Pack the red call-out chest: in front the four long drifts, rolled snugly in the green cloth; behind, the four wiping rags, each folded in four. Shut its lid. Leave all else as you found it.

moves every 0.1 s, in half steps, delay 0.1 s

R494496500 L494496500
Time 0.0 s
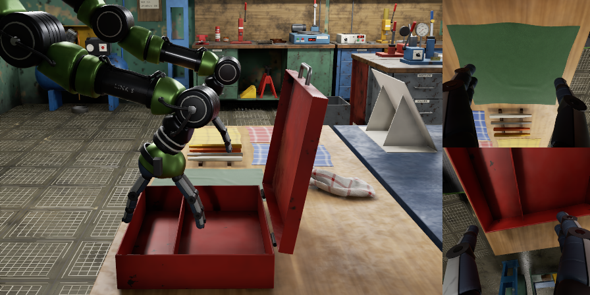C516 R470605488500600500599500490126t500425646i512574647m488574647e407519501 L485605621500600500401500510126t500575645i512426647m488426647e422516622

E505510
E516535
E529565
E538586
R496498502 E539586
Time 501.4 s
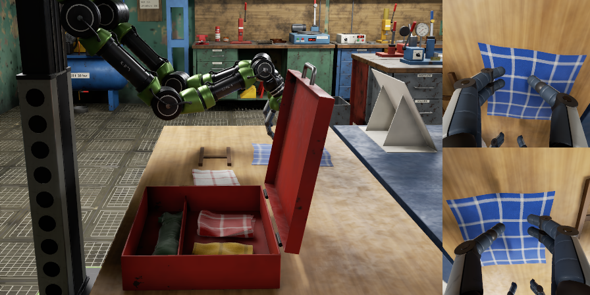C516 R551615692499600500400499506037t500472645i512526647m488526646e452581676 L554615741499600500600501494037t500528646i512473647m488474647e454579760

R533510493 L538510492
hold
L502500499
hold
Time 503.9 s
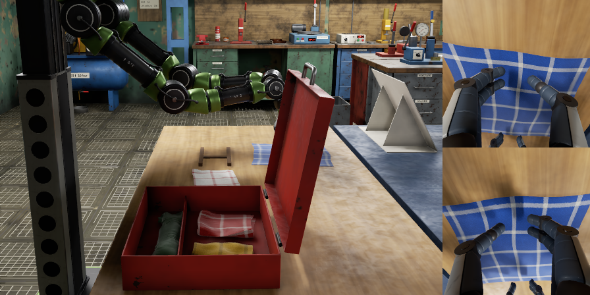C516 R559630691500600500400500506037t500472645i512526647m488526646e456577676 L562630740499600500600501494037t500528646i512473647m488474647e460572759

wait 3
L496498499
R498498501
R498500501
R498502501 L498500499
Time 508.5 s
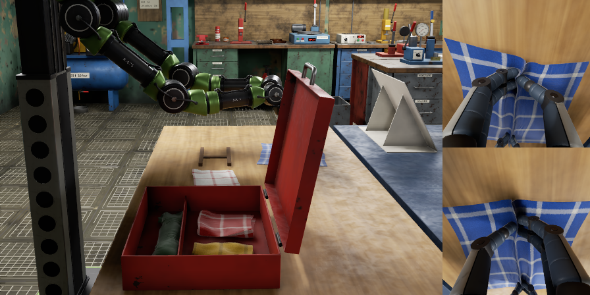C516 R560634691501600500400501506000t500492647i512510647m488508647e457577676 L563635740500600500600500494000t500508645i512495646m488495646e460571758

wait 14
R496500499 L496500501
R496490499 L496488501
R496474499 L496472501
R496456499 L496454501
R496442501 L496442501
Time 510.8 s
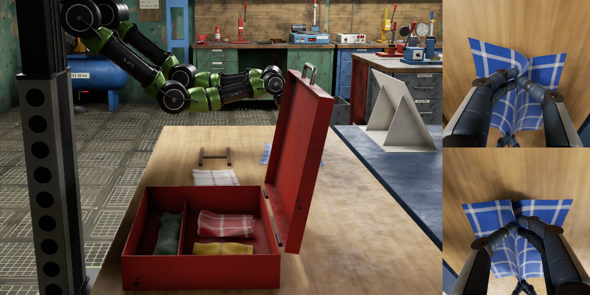C516 R559624691500600500400500506000t500492647i512510647m488508647e456577676 L562625740500600500600500494000t500508645i512495646m488495647e459573759

R501440502 L497440503
R499440502 L497440503500498500500
R501438504500498500500 L496438505
R500436506t500520490 L496436507500498500500
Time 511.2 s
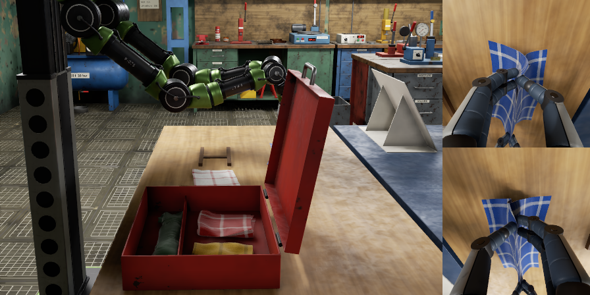C516 R560615691500600500400500505000t500493647i512510647m488508647e458575676 L562615741500600500600500495000t500508645i512495646m488495647e460572759

R504434509500496500500 L497432510500496500500
R505438514 L498438514
R506446516500496500500 L499448518500496500500
R508464523500494500500 L502464523500494500500
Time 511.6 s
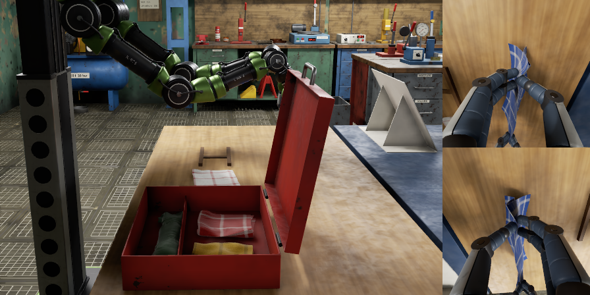C516 R561605692500600500400500503000t500493647i512510647m488508647e460572677 L562605742500600500600500497000t500508645i512495646m488495647e462570759

R513478528500492500500 L502478530500492500500
R519490538500490500500 L506488539500490500500
R523494544500490500500 L506494545500490500500
R523496544500492500500 L506496545500492500500
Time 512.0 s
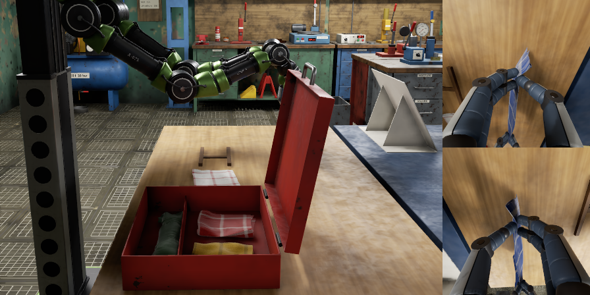C516 R563601697500600500400500500000t500493647i512510647m488508647e463568679 L563601746500600500600500501000t500508645i512495646m488495647e463569760

R520496539500494500500 L506498539500494500500
R512498526 L503498526
hold
hold
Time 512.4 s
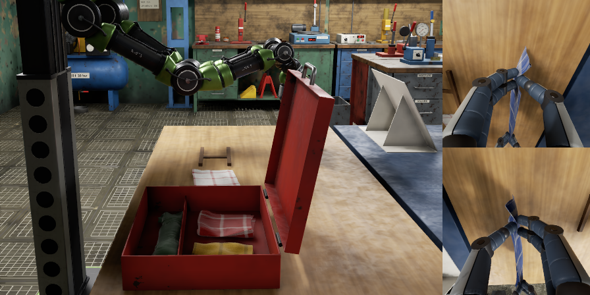C516 R567600703500600500400500496000t500493647i512510647m488508647e466562682 L564600753500600500600500505000t500508645i512495646m488495647e464568763

hold
hold
hold
hold
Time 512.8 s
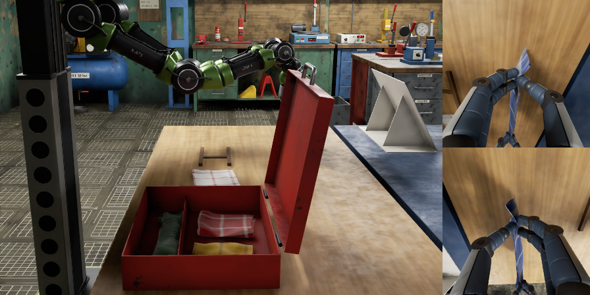C516 R567600704500600500400500496000t500493647i512510647m488508647e467562682 L564600753500600500600500505000t500508645i512495646m488495647e464568763

hold
hold
hold
hold
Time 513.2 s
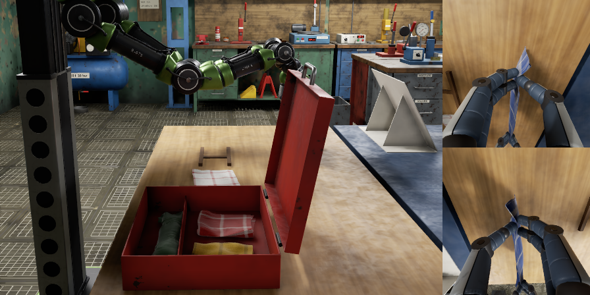C516 R567601704500600500400500496000t500493647i512510647m488508647e467562682 L564600753500600500600500505000t500508645i512495646m488495647e464568763

hold
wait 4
R492502500499500498500 L491504502501500498500
R485508502 L485510502
R476518504500500494500 L476518504502500494500
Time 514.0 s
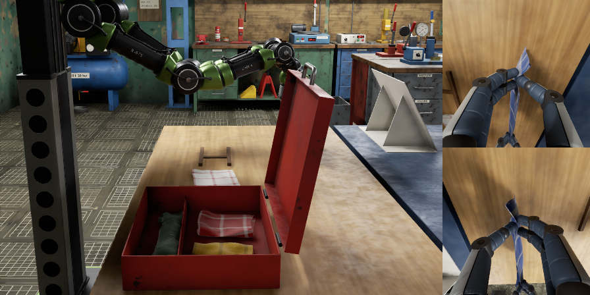C516 R567601704500600500400500496000t500493647i512510647m488508647e466562682 L564601753500600500600500505000t500508645i512495646m488495647e464568763

R470524504500500494500 L470522504500500494500
R466528503500500492500 L465528505500500492500
R464530503501500490500 L464530503501500490500
R465532501501500490500 L465532501501500490500
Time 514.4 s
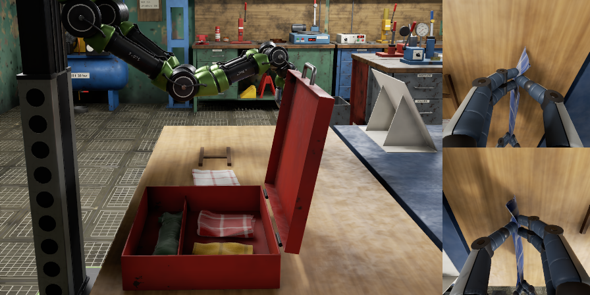C516 R563604704503600500400503496000t500493647i512510647m488508647e462569682 L561604754503600500600497505000t500508645i512495646m488495647e459575764

R465534499501500490500 L465532499501500490500
R466532497501500490500 L465532499501500490500
R466534497501500490500 L466532497501500490500
R466532497501500490500 L466532497501500490500
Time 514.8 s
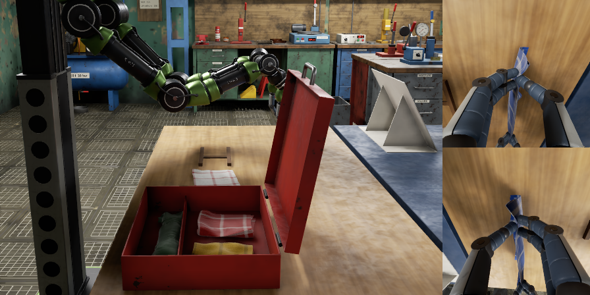C516 R558609704509600500401509496000t500493647i512510647m488508647e454578681 L555610754509600500600491505000t500508645i512495646m488495647e451582764

R464532496501500490500 L466532497501500490500
R464532496501500490500 L464532496501500490500
R464532496501500490500 L464532496501500488500
R464530496501500488500 L464530496501500488500
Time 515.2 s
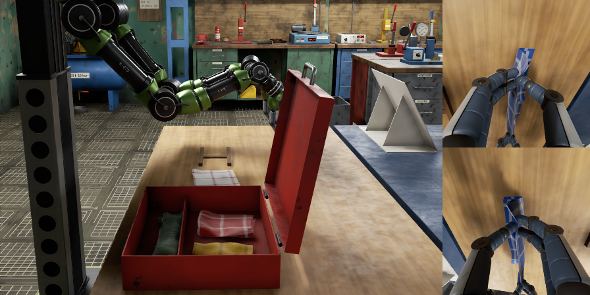C516 R553615704515599501401515496000t500493647i512509647m488508647e447585680 L550615754515599501599485505000t500508645i512495646m488495647e443589765

R463530498501500490500 L463530498501500488500
R463532498501500490500 L463530498501500490500
R463532498501500490500 L463532498501500490500
R463532498499500487500 L463532498501500490500
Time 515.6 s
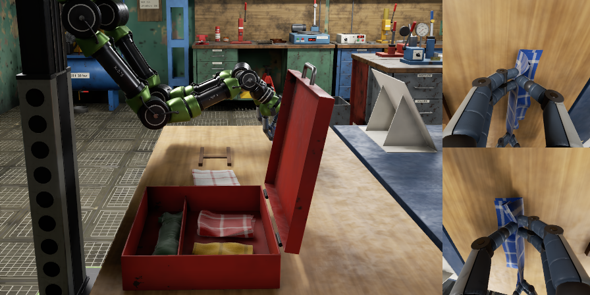C516 R547620704521598501402521496000t500493647i512509647m488508647e438591678 L545620753521598501598479505000t500508645i512495646m488495647e434595766

R464530496499500487500 L463530498501500490500
R461528498499500489500 L461528498501500490500
R461526498501500490500 L461526498499500489500
R459524497501500490500 L459524497501500490500
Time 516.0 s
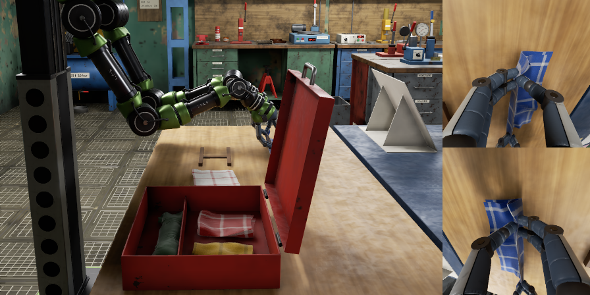C516 R542625703527596501404527496000t500493647i512509647m488508647e430597676 L539625753526596502596473504000t500508645i512495646m488495647e425599766

R459522497501500490500 L459522499501500490500
R457520497500500492500 L459520499501500490500
R457518497500500492500 L457518499500500492500
R455518498500500492500 L455518498500500492500
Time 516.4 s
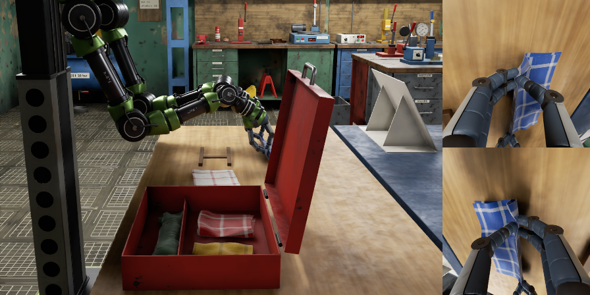C516 R536629703532595501405532496000t500493647i512509647m488508647e421601674 L533629753532595502595468504000t500508645i512495646m488495647e416603768

R455516498500500492500 L455514496500500492500
R459512497 L459512497
R468508497501500496500 L468508497
R480504499 L480504499501500498500
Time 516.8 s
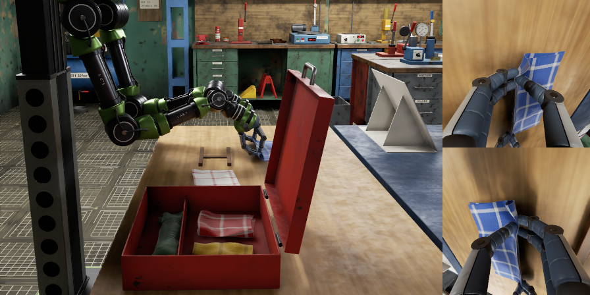C516 R529632703536593501407536496000t500493647i512509647m488508647e413604672 L526632752536593502593464504000t500508645i512495646m488495647e407605769

R490502499501500498500
hold
hold
hold
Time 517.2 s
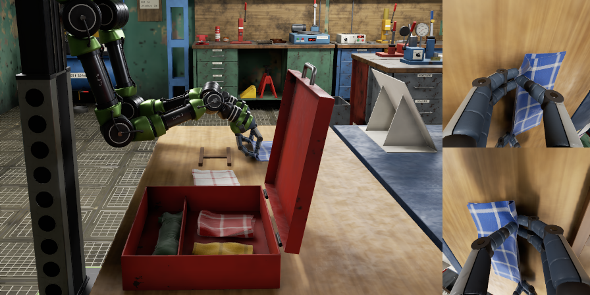C516 R527633703537593502407537496000t500493647i512509647m488508647e410604671 L524632752537593502593463504000t500508645i512495646m488495647e405606769

Rt500519490m500486493
Rt500512493i500491495m500492495 Lt500491495i500506496m500506496
Rt500498497i500501498m500503498 Lt500503499i500494499m500495499
Rt500488499i500509499m500510499 Lt500511500i500487500m500487500
Rt500486500i500511500m500511500 Lt500513501i500486501m500486500
Ri500509501 Lm500489501
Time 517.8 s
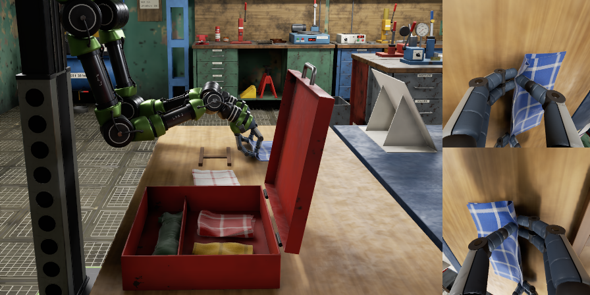C516 R527633703537593502407537496003t500490644i512511645m488511646e410604671 L524632752537593502593463504003t500511644i512491645m488491646e405606769

Rt500495501 Lt500504501
Rt500499500m500501500 Li500499500m500498500
hold
R498496499
L498496499
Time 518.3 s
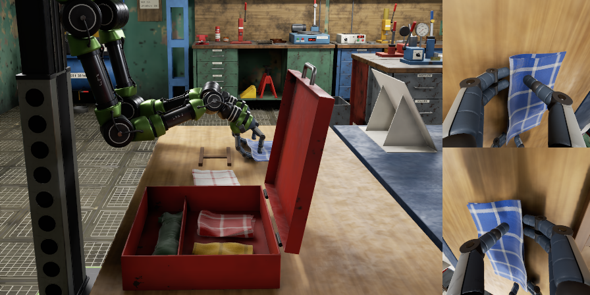C516 R527633703537593502407537496023t500480645i512519646m488519646e410604671 L524632752537593502593463504022t500520646i512481647m488481646e405606769

hold
hold
R496496501 L496496501
R492496500 L492496500
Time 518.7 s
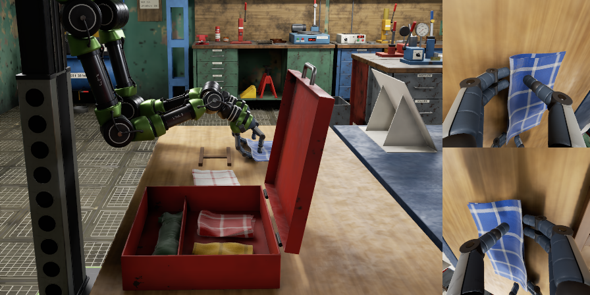C516 R527632703537593502407537496022t500480645i512519646m488519646e410604671 L524632752537593502593463504022t500520646i512481647m488481646e405606769

R484496500 L484496500
R478496498 L478496498
R471494498499500504500 L471494498499500502500
R471492498500498506500 L469492498500500506500
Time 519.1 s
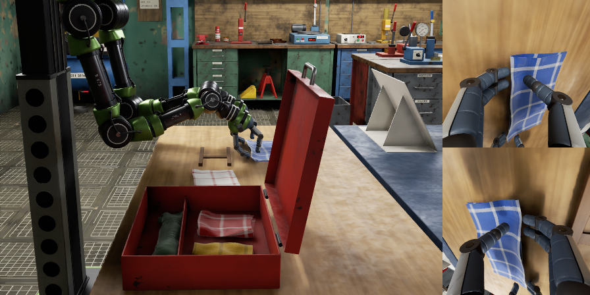C516 R524632702537593502407537496022t500480645i512519646m488519646e409605671 L522632752537593502593463504022t500520646i512481647m488481646e403606770

R477494500500498506500
L488496499
R494498498499500502500 L494498498499500502500
hold
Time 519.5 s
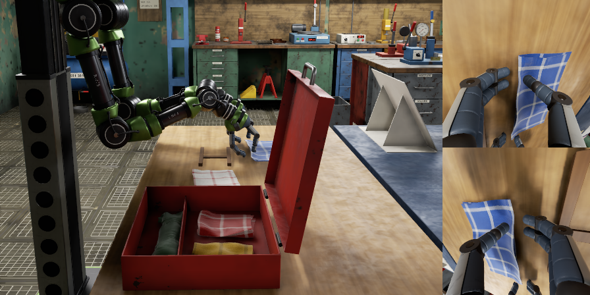C516 R521631702535594502406535495022t500480645i512519646m488519646e407605670 L519631752534594502594466504022t500520646i512481647m488481646e402606770

R498498499
hold
R498496501499500502500 L498496499499500502500
R499490504500500508500 L501492498500500508500
R498486506500500516500 L502484494500500516500
R501480511499500525500 L503480490499500525500
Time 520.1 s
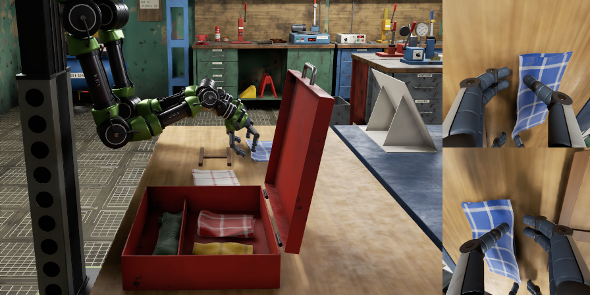C516 R521631702533594502406533495022t500480645i512519646m488519646e408605670 L518631752533594502594467505022t500520646i512481647m488481646e402606770

R501480513498500531500 L502480486498500529500
R502482517497500532500 L503484482497500532500
R504488522497500532500 L506490479497500532500
R507496527498500531500 L509494474497500532500
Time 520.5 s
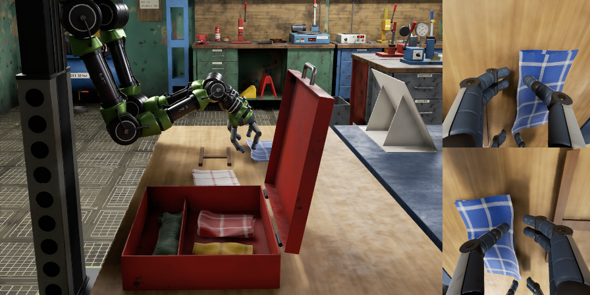C516 R521628704519598501402519495022t500480645i512519646m488519646e416602674 L519628750519598501598481505022t500520646i512481647m488481646e411604768

R510500530500500531500 L512500472498500531500
R510504530500500529500 L514504471500500531500
R510506524498500529500 L513508477499500527500
R506510516499500525500 L509510484499500525500
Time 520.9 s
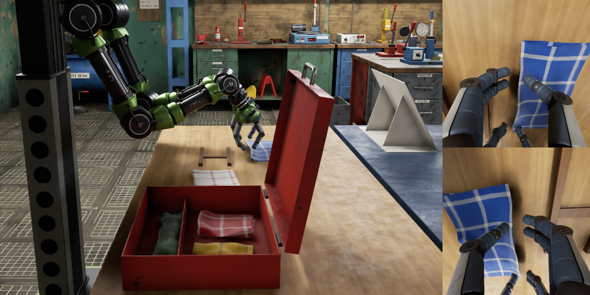C516 R522628709501600500400501495022t500480645i512519646m488519646e427598678 L520628746501600500600499505022t500520646i512481647m488481646e422600765

R502514509499500520500 L503514490499500520500
R495520503499500518500 L497518495499500518500
R494522500500500515500 L494522498500500515500
R492522498499500512500 L494520500499500512500
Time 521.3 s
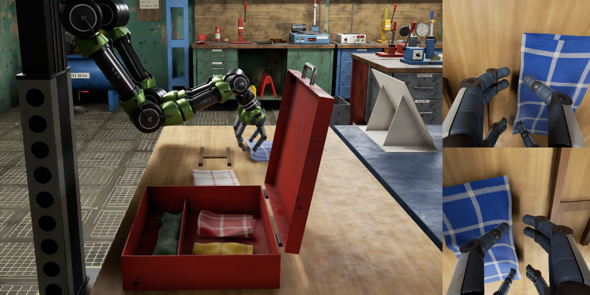C516 R523631711488599499401488495022t500480645i512519646m488519646e433594680 L521631744488599499599512505022t500520646i512481647m488481646e429597763

R494518498 L494516500
hold
hold
hold
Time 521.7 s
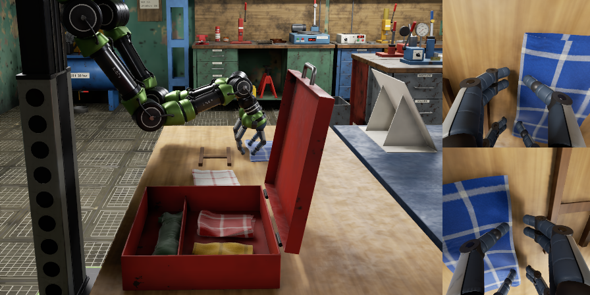C516 R522634711483599499402483495022t500480645i512519646m488519646e435593681 L521633744483598499598517505022t500520646i512481647m488481646e431596763

hold
L498502499
hold
R500502500
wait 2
Rt500499501
R498500499
hold
R498498499t500493501i500504500m500504500 L498498501t500505499i500496500m500496500
R503480497501500498500t500489500i500507500m500507500 L501480502501500498500t500510499i500492500m500493500
